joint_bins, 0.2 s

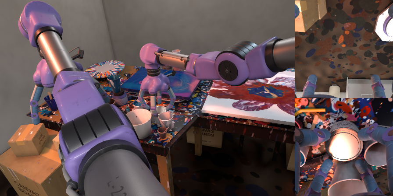R joints 58 6 28 35 -102 -98, 774 -343 77, 3 -1 -100, -56 83 -2, 77, tips 0 -48 179, 48 0 179, 0 49 179, -48 0 179. L joints 63 -18 51 55 -152 145, 736 54 304, 0 0 -100, -37 -93 0, 195, tips 0 110 179, 110 0 179, 0 -110 179, -110 0 179. Camera 123 236 652, 67 -54 -51, -68 -72 -13

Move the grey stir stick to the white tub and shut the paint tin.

128 128 128 128 128 128 74 128 133 128 124 128 128 128 124 128 132 128 128 128 128 128 128 128 128 255 128 128 128 128 128 128 128 128 128 128 128 128
